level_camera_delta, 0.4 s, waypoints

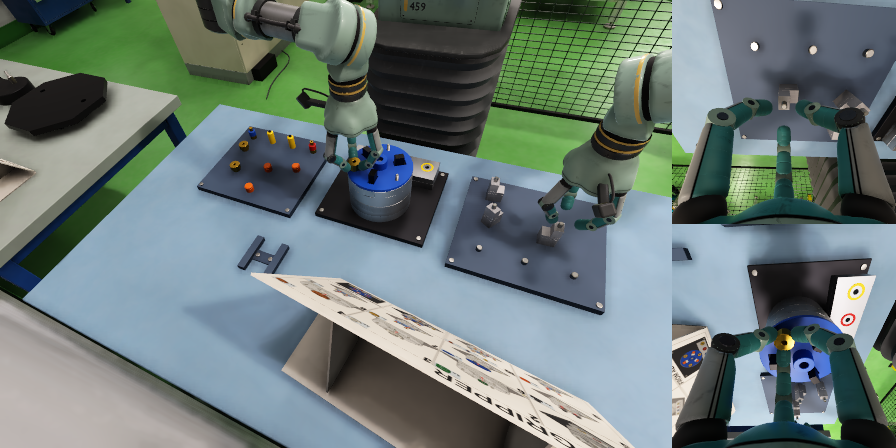R -12 468 505, 0 100 0, 84 0 54, 19, tips 0 -17 146, 16 9 145, -15 8 146. L 347 506 376, 0 100 0, -99 0 -15, 31, tips 0 24 146, 21 -12 146, -20 -12 146. Base. Camera 590, -8 79 60, 99 10 0

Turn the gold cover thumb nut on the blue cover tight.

R500499500499620501485t500514493i482491489m519490488 L500500500500500500501t500500500i499500500m500500500 B500500500
